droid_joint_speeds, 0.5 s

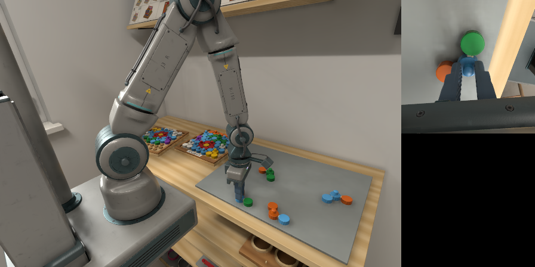R joints 20 31 -6 139 18 11 30, 351 -143 37, 0 0 -100, -96 -28 0, 17. Torso joints 541. Base. Camera -123 -471 524, 63 66 -41, 69 -72 -9

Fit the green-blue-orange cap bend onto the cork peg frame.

[-0.14, -0.17, -0.11, 0.02, -0.05, 0.15, 0.05, 1.00, 0.000, 0.000, 0.000, 0.000]
